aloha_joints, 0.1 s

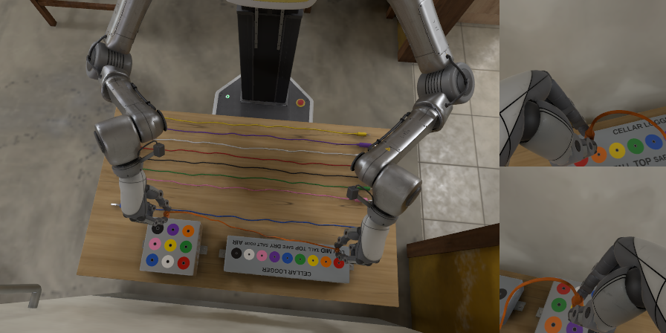R joints 31 35 -23 109 33 -77 58, 697 -205 200, 7 40 -91, 99 -15 1, 2, tips 16 37 135, 17 64 136, 7 48 70, -11 46 63. L joints 37 44 -36 99 39 -62 62, 738 239 161, 7 -38 -92, -99 -15 -1, 0, tips 17 -39 135, 17 -61 136, 7 -48 69, -11 -46 61. Torso joints 831. Base. Camera 829 27 1045, -31 -4 -95, -10 99 -1
[0.640, 0.776, -0.621, 1.721, 0.675, -1.074, 1.083, 0.00, 0.017, -0.039, 0.135, 0.017, -0.061, 0.136, 0.007, -0.048, 0.069, -0.011, -0.046, 0.061, 0.547, 0.606, -0.396, 1.910, 0.576, -1.350, 1.014, 0.02, 0.016, 0.037, 0.135, 0.017, 0.064, 0.136, 0.007, 0.048, 0.070, -0.011, 0.046, 0.063, 0.831, 0.000, 0.000, 0.000]

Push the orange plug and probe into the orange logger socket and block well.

[0.623, 0.744, -0.582, 1.626, 0.758, -0.937, 1.056, 0.00, 0.019, -0.056, 0.129, 0.020, -0.045, 0.130, 0.007, -0.049, 0.068, -0.011, -0.047, 0.061, 0.524, 0.541, -0.365, 1.854, 0.594, -1.237, 1.024, 0.00, 0.017, 0.050, 0.131, 0.019, 0.051, 0.132, 0.007, 0.048, 0.069, -0.011, 0.046, 0.061, 0.830, 0.000, 0.000, 0.000]
